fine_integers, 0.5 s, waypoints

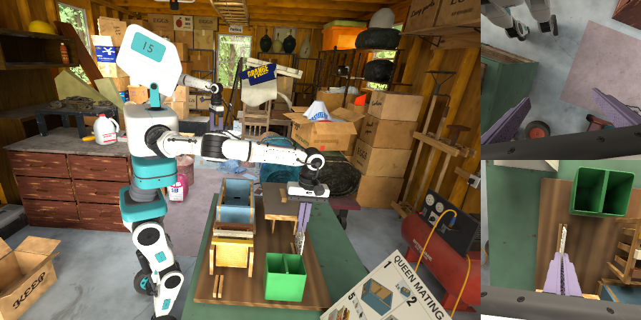R 433 -653 154, 0 0 -100, -86 50 0, 3. L 439 199 266, 0 0 -100, 0 100 0, 128. Base. Camera -101 -1201 689, 42 83 -37, 90 -44 5
43297,-65348,15410,-15635,27191,-3,287,43931,19905,26647,0,31415,2,12800,0,0,0

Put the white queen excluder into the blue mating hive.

41924,-60869,22277,-10722,29337,-172,0,43917,19926,26649,0,31412,-2,12800,-3,-4,-3
